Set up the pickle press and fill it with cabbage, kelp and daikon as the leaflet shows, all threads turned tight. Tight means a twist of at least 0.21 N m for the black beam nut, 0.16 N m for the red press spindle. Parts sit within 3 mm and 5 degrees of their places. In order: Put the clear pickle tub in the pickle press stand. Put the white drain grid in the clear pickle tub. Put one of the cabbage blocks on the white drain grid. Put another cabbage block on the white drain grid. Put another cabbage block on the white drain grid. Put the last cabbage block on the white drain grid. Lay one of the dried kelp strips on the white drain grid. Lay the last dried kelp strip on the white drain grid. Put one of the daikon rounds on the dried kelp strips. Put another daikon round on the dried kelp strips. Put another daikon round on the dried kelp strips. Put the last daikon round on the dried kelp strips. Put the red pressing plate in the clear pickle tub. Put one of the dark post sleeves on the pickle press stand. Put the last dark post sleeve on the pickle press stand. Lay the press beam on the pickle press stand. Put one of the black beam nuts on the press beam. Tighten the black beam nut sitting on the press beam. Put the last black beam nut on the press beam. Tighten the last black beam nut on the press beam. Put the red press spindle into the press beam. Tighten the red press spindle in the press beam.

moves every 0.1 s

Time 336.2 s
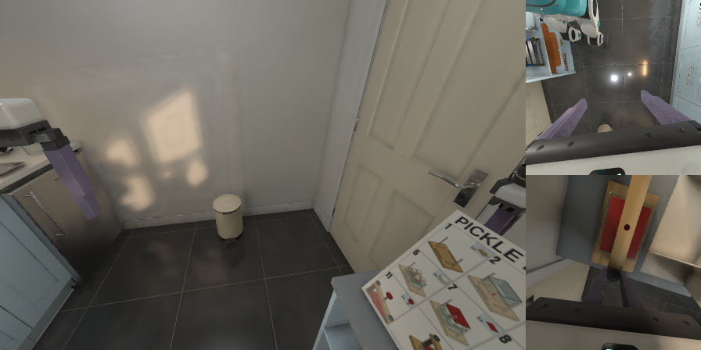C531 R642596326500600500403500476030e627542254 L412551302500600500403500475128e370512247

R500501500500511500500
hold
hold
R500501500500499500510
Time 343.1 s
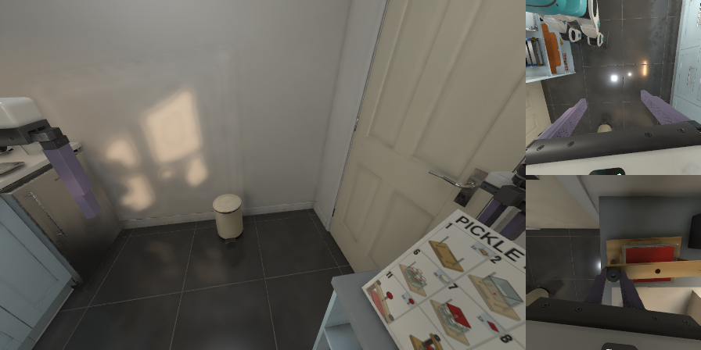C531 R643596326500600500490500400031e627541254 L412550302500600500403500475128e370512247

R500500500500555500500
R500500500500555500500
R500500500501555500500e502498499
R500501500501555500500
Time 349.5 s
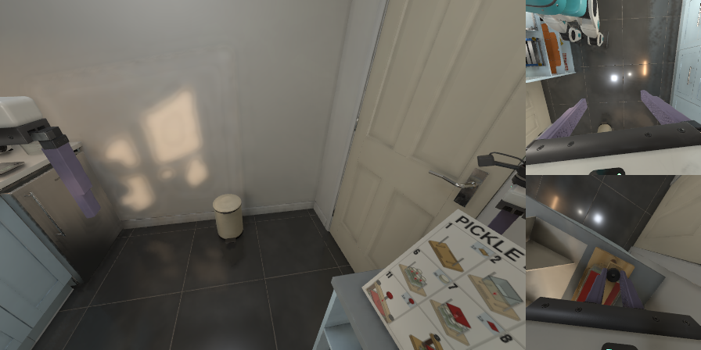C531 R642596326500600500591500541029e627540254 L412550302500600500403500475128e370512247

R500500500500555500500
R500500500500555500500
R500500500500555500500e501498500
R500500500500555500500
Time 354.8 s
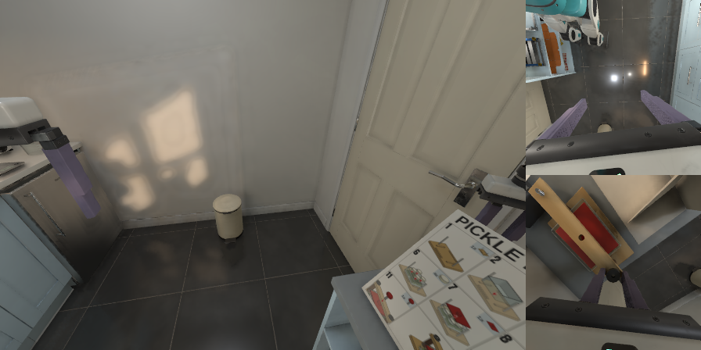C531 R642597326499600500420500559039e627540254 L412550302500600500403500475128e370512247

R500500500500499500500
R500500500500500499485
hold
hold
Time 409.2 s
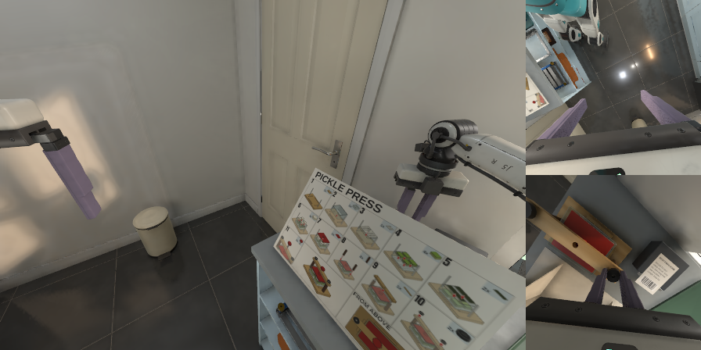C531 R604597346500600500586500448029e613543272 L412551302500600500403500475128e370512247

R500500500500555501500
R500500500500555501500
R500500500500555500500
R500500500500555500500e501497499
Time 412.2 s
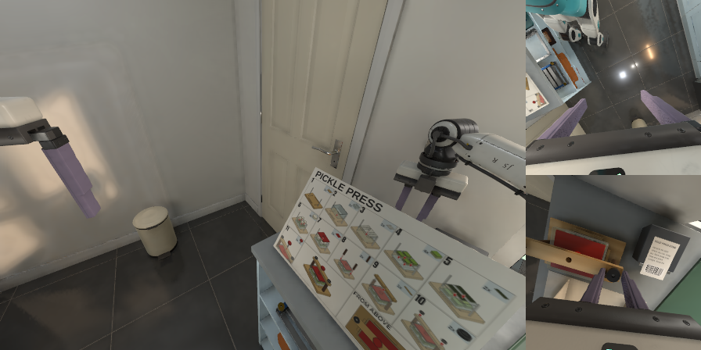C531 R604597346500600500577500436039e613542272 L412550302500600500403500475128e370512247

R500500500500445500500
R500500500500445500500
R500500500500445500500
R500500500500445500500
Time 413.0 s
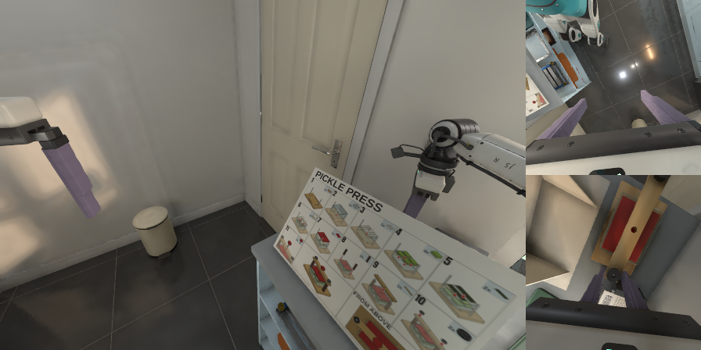C531 R604597346500600500556500583039e614541272 L412550302500600500403500475128e370512247

R500500500500445500500
R500500500500445500500
R500500500500445500500
R500500500500445500500
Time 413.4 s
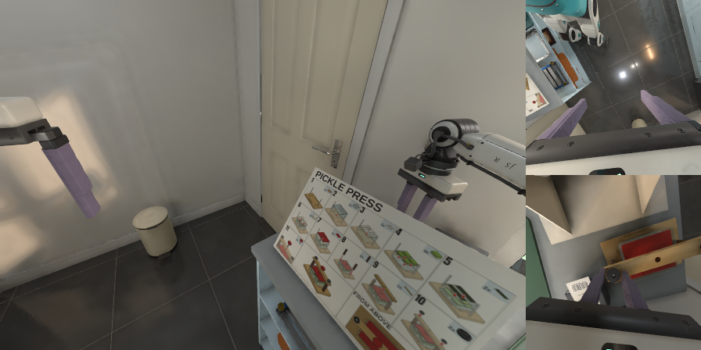C531 R604597346500600500475500597039e614541272 L412550302500600500403500475128e370512247

R500500500500445500500
R500500500500445500500
R500500500500445500500
R500500500500448499500
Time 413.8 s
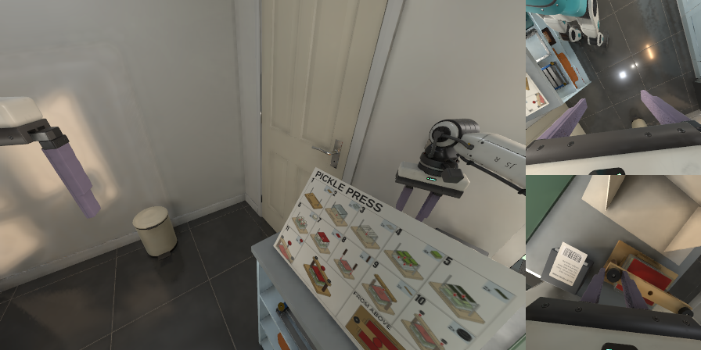C531 R604597346500600500412500547039e614541272 L412550302500600500403500475128e370512247

R500500500500465499500
R500500500500484500500
R500500500500494500500
hold
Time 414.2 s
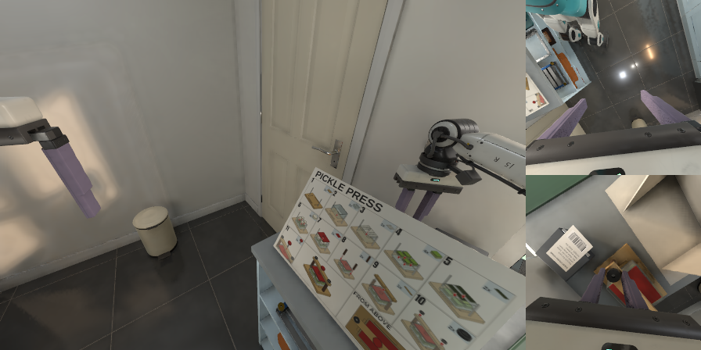C531 R604597346500600500403500524039e614541272 L412550302500600500403500475128e370512247

hold
R500500500500501500485
hold
hold
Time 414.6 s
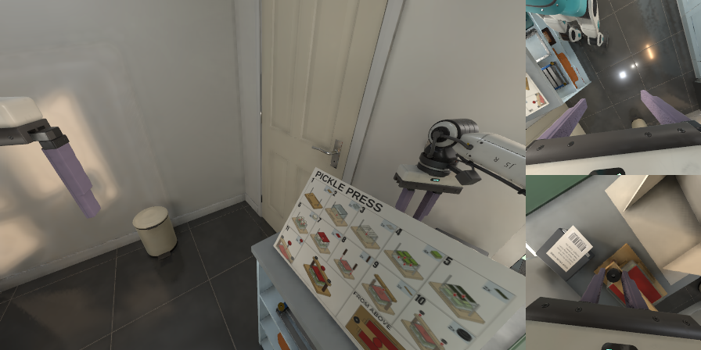C531 R604597346500600500403500525038e614541272 L412550302500600500403500475128e370512247

hold
hold
hold
R500500500500503500494
R500500500500523500500
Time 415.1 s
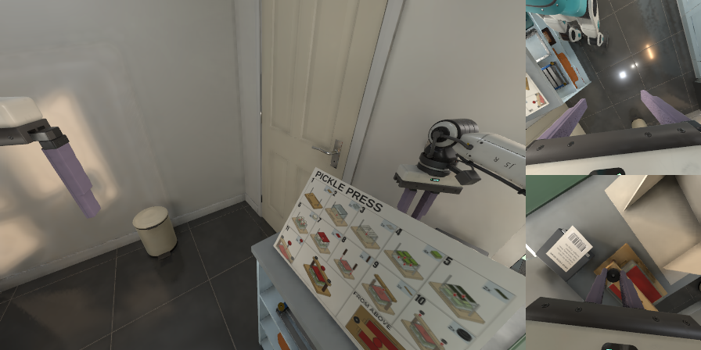C531 R604597346500600500404500526029e614541272 L412550302500600500403500475128e370512247

R500500500500544500500
R500500500500552500500
R500500500500554500500
R500500500500555500500e501498500
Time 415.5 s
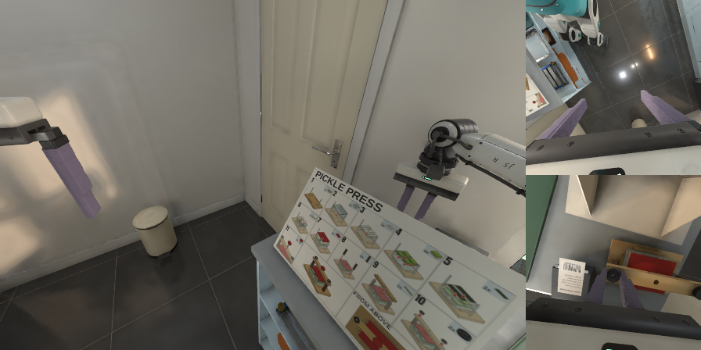C531 R604597346500600500446500584029e613541272 L412550302500600500403500475128e370512247

R500500500500555500500
R500500500500554500500
R500500500500554500500
R500500500500555500500
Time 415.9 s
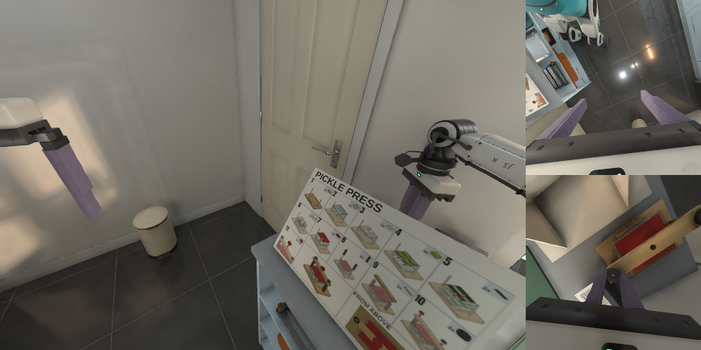C531 R604597346500600500525500597029e613541272 L412551302500600500403500475128e370512247

R500500500500555500500
R500500500500554500500
R500500500500554500500
R500500500500555500500
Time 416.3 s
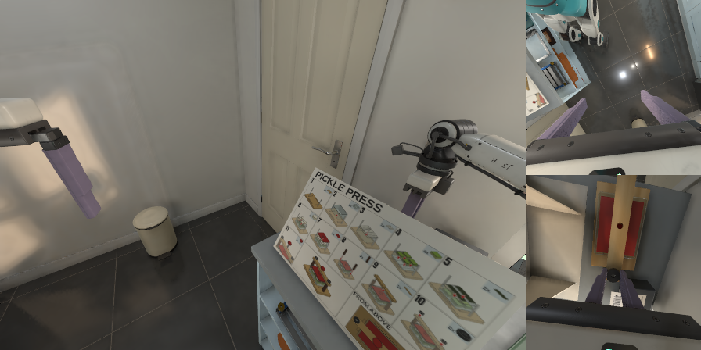C531 R604597346500600500588500547029e613542272 L412551302500600500403500475128e370512247

R500500500500555500500
R500500500500555500500
R500500500500554500500
R500500499500554500500
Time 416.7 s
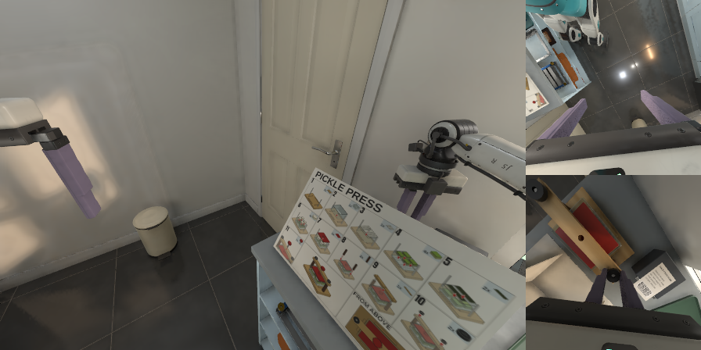C531 R604598346500600500594500466029e613543272 L412551302500600500403500475128e370512247

R500500500500555500500
R500500500500555500500
R500500500500554500500
R500500500500554500500e501498499
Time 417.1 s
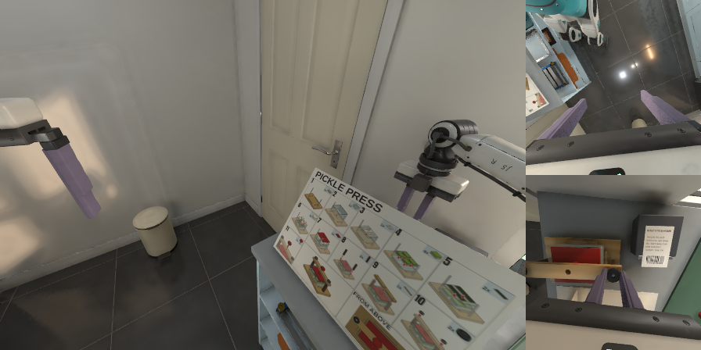C531 R604598346500600500539500408029e613543272 L412551302500600500403500475128e370512247

R500500500500551500500
R500500500500535500500
R500500500500518500500
R500500500500508500500
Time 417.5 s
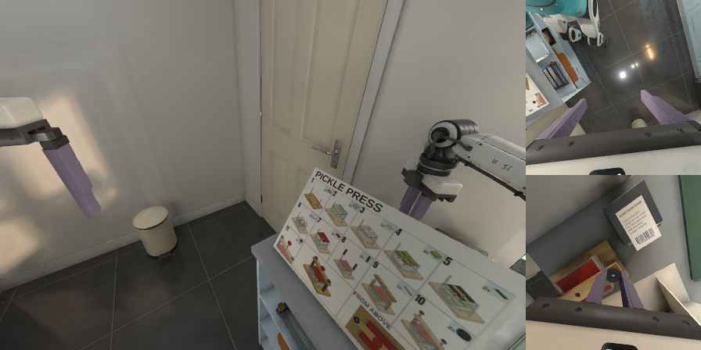C531 R604597346500600500488500401029e613543272 L412550302500600500403500475128e370512247

hold
hold
R500500500500501500518
hold
hold
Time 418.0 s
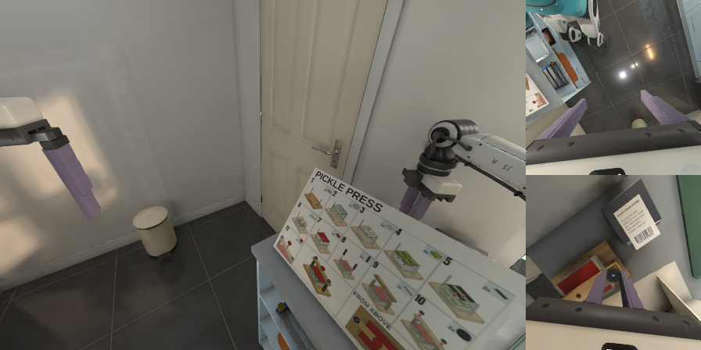C531 R604597346500600500486500401035e613543272 L412550302500600500403500475128e370512247

R500500500500501500500
hold
hold
R500490500
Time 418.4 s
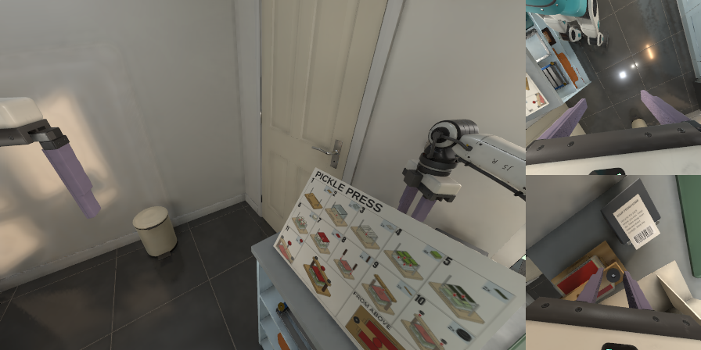C531 R604597346500600500485500401047e613543272 L412550302500600500403500475128e370512247

R500481500500499500500
R497480499500493500500
R494485499500487500481
R490491498500484500500
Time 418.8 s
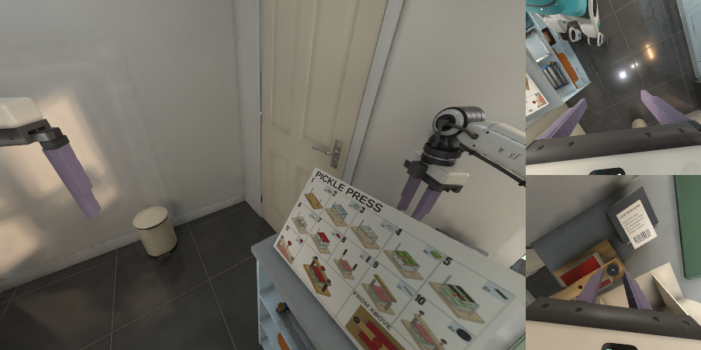C531 R603590345500600500495500400047e613540273 L412550302500600500403500475128e370512247

R486495497500483500500
R484499497500482500500
R483501497500482500500
R483503497500483500500
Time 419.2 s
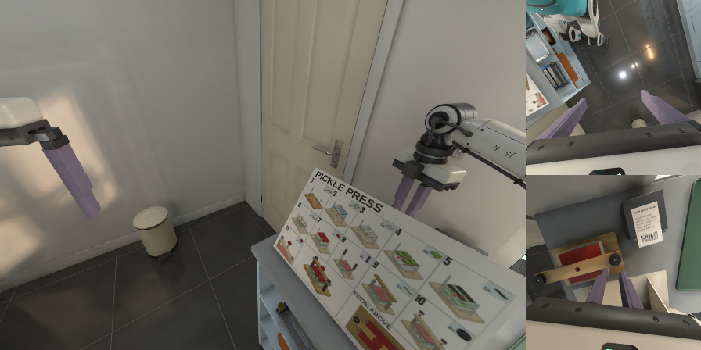C531 R597589344500600500522500402028e613540273 L412550302500600500403500475128e370512247

R484503497500484500500
R488503498500487500500
R492502498500491500500
R496501499
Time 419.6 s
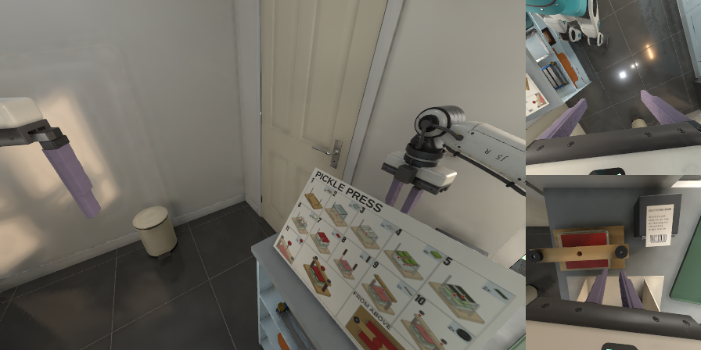C531 R591590343501600500541500409028e612540273 L412550302500600500403500475128e370512247

hold
hold
B500500498
B500500493
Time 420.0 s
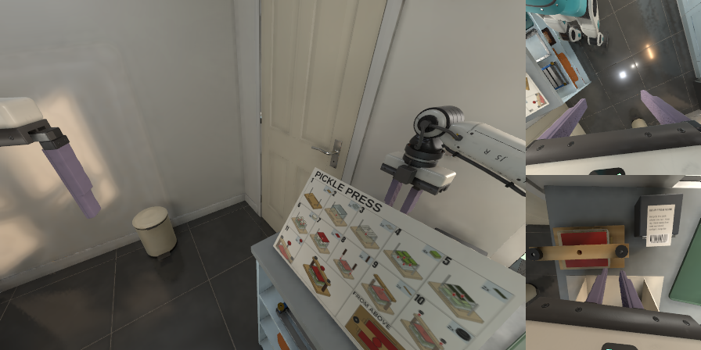C531 R591590343500600500541500409028e612541274 L412551302500600500403500475128e370512247

B500500485
B500500476
B500500469
R501500499 L501500501 B500500462
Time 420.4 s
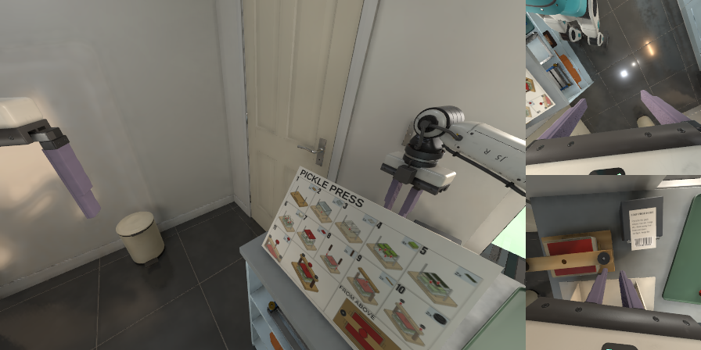C531 R591590343500600500541500409028e611540275 L412550302500600500403500475128e369512245

B500500455
B500500448
R501500500 B500500442
B500500436
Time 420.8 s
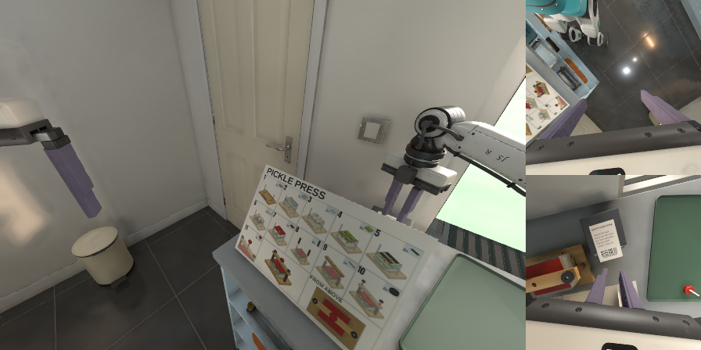C531 R591590343500600500541500409028e611541276 L413551302500600500403500475128e369512244

B500500432
L501500500 B500500428
B500500425
R501500499 B500500422
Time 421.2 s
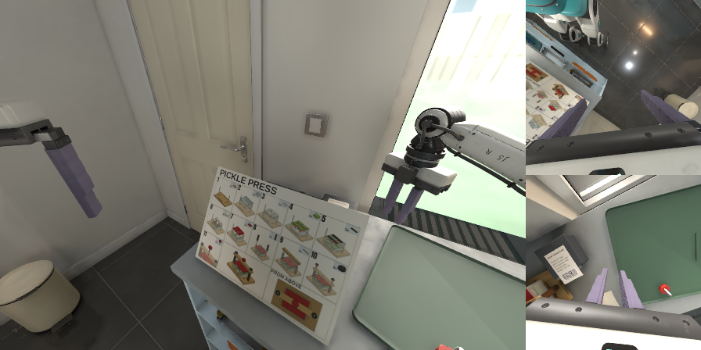C531 R591590343500600501541500409028e611540276 L413551302500600500403500475128e369512243

B500500420
B500500418
B500500418
B500500419
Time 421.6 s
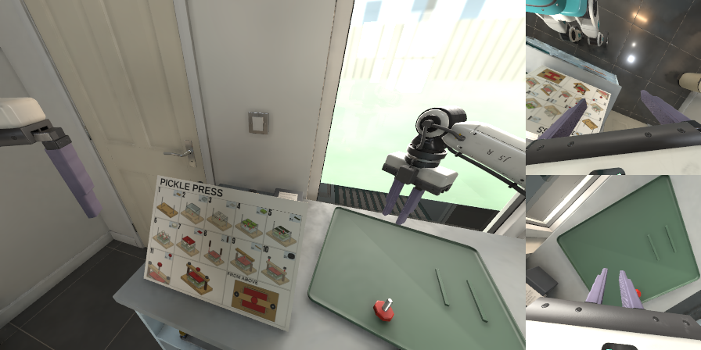C531 R591590343500600501541500409028e611541276 L413551302500600500403500475128e369512243

B500500421
B500500423
B500500425
B500500428
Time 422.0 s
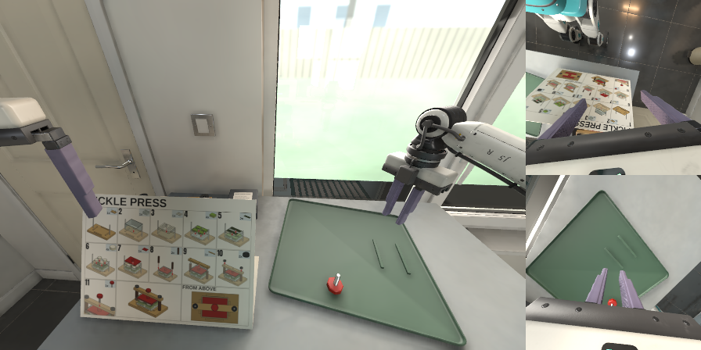C531 R591590343500600501541500409028e611541276 L413551302500600500403500475128e369512244

B500500433
R499500500 B500500439
B500500444
B500500450
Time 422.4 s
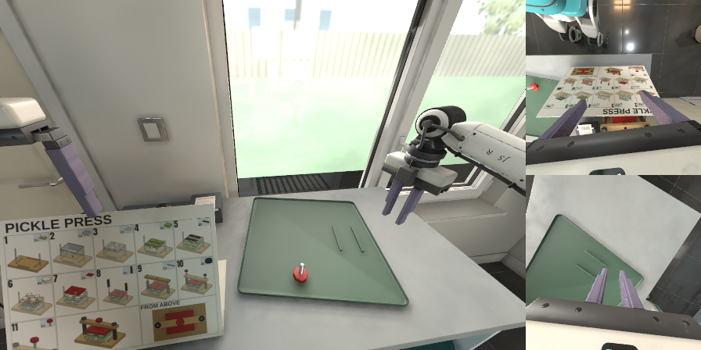C531 R591590343500600501541500409028e611541275 L413551302500600500403500475128e369512245

B500500456
B500500463
R499500501 L499500499 B500500471
B500500479
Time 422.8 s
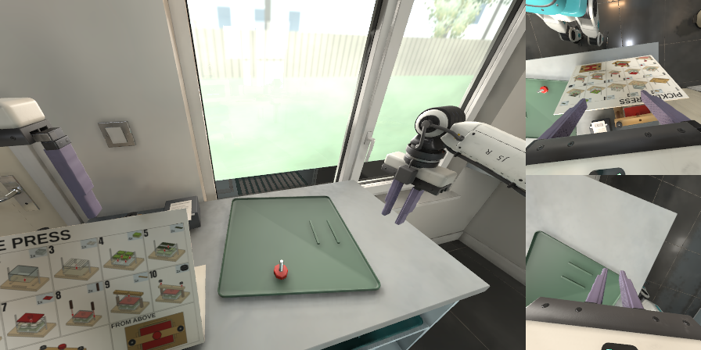C531 R591590343500600501541500409028e612541274 L413551302500600500403500475128e369512246

L499500500 B500500487
R499500500 L499500500 B500500494
hold
hold
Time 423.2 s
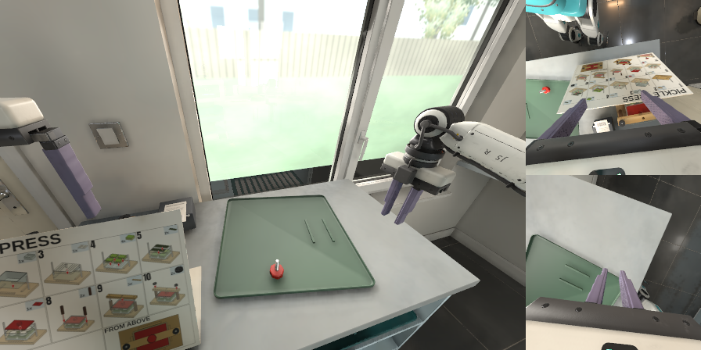C531 R591590343500600500541500409028e612541273 L412551302500600500403500475128e370512247

hold
hold
R491502498500496500500
R481505496500492500500
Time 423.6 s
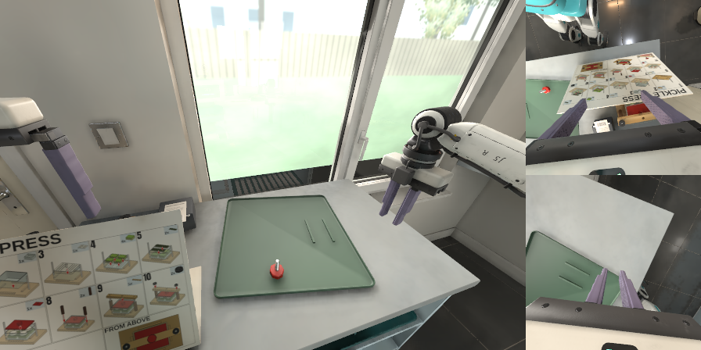C531 R588591342500600500545500411028e612541273 L412550302500600500403500475128e370512247

R471508494500488500500
R464510492500484500500
R460510491500482500500
R459510491500482500500
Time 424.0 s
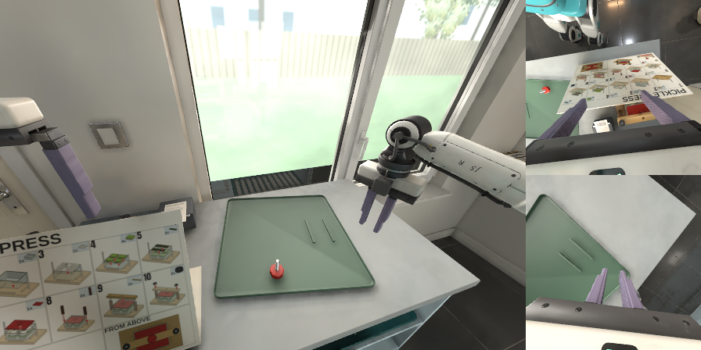C531 R572595339501600501565500424028e610543275 L412551302500600500403500475128e370512247

R458511491499482500500
R459511491499482501500
R459511491500482501500
R459511491500483501500
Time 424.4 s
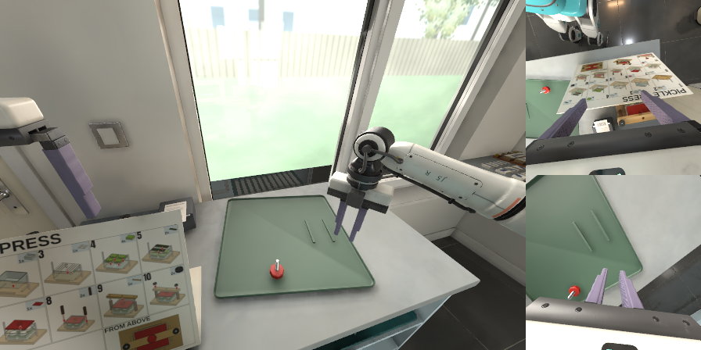C531 R554600335500600500583500445028e604546280 L412551302500600500403500475128e370512247

R458510491500483500500
R459510491500482500500
R459511491500482500500
R459511491500482501500
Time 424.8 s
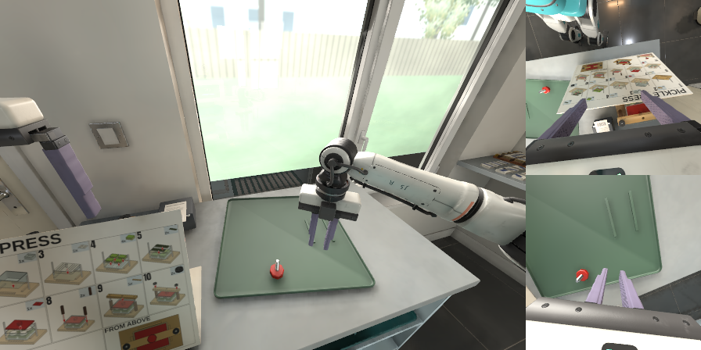C531 R535605332501600500595500470028e595548285 L412551302500600500403500475128e370512247

R458510491500482501500
R459510491500482500500
R461510491500483500500
R463510492500484501500
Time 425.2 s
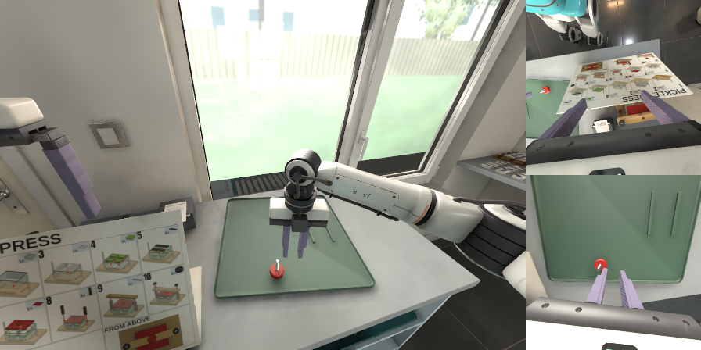C531 R518609328500600500600500496028e584550290 L412551302500600500403500475128e370512247

R471508494500488501500
R481505496500492500500
R491502498500496500500
R497501499
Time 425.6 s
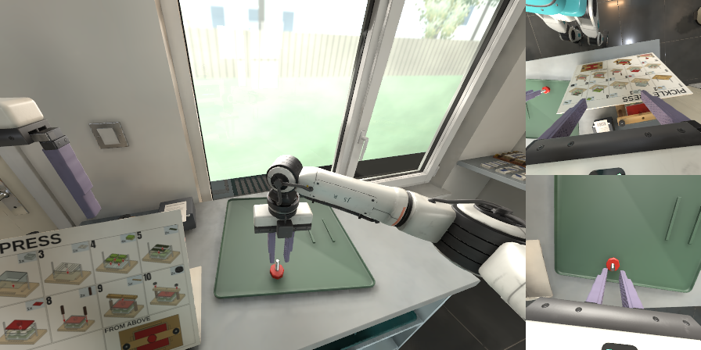C531 R510611326500600500600500507028e577551292 L412551302500600500403500475128e370512247

hold
R500500500
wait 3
R499504503
R498508505
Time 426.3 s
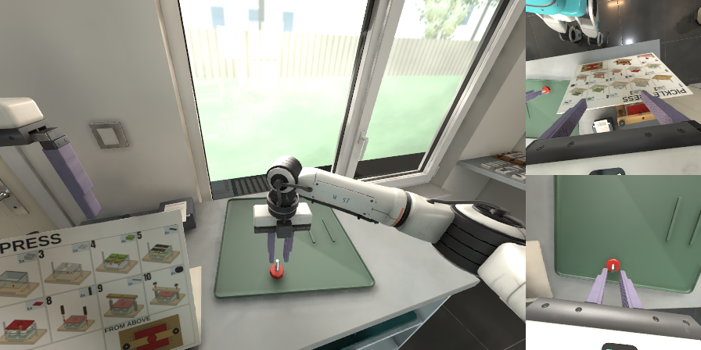C531 R510612327500600500600500507028e576552292 L412551302500600500403500475128e370512247

R498513504
R499515502
R500516500
R500516499
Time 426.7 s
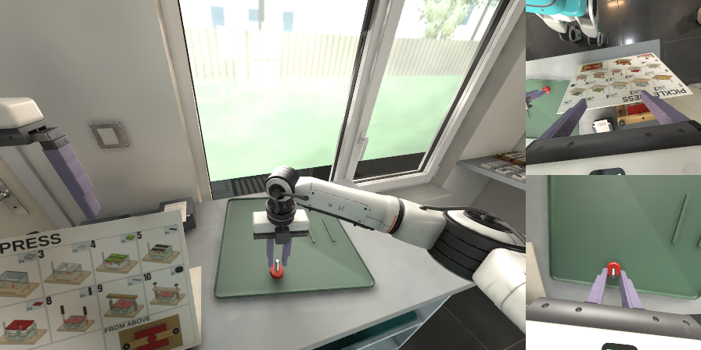C531 R510619328500600500600500507028e576554292 L412551302500600500403500475128e370512247

R500513500
R500508501
R500504500
hold
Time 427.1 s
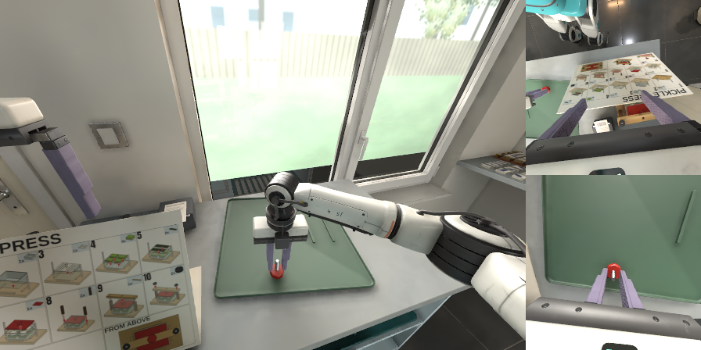C531 R510622328500600500600500507028e575556292 L412551302500600500403500475128e370512247

hold
hold
R500500500500501500480
hold
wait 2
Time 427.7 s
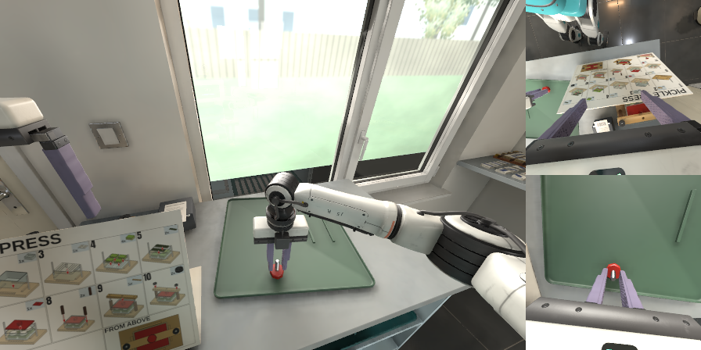C531 R510622328500600500600500506018e576556292 L412551302500600500403500475128e370512247

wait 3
R500500500500500500497
hold
hold
R500496500 L508499501500498496460
R500491500500500501500 L517499501500497491460
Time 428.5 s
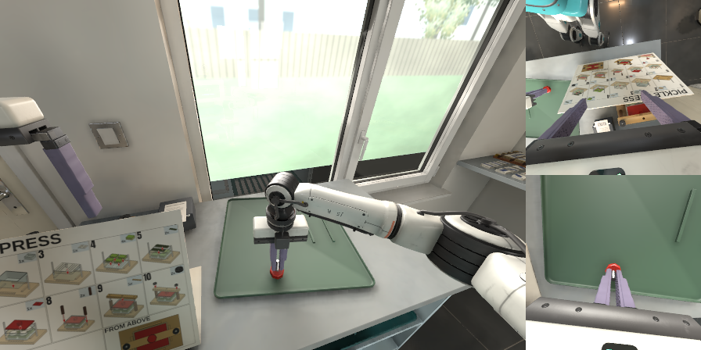C531 R510622328500600500600500506010e576556292 L414550302502600500403502474128e370512247

R499483498500502507500 L525499502499496487460
R497476496500505513500 L530498502498494484500
R498472495499506516500 L533496502498493483460
R498471494499506516500 L533496502498494483470
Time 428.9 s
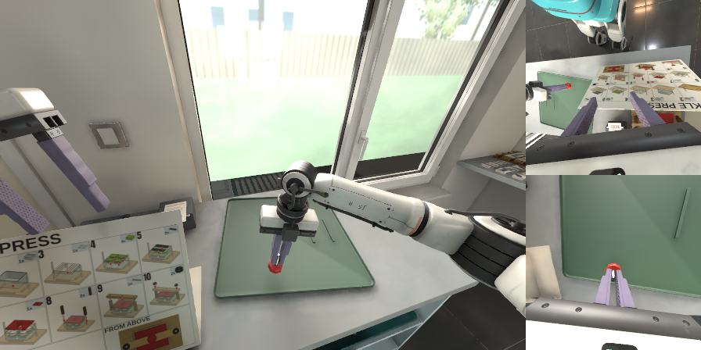C531 R509612326484599501599516500010e585555289 L426549303524597499409522466068e369514248

R498471493499506516500 L533496503498494483500e498504499
R498470493499506517500 L532496503497494483500e498504498
R499470493498506517500 L532495502497494482500
R499471493497506517500 L532495502496495482500
